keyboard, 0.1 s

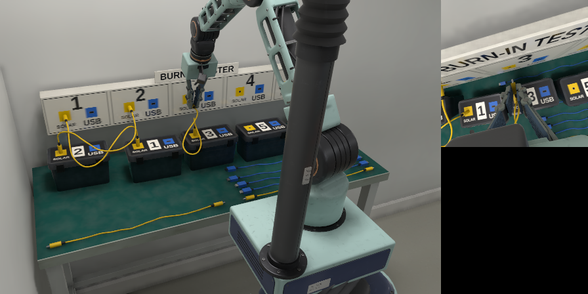R -68 578 1233, -13 95 29, 92 0 39, 10. Camera 795, 2 52 85, 100 -4 0

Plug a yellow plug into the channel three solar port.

> x10
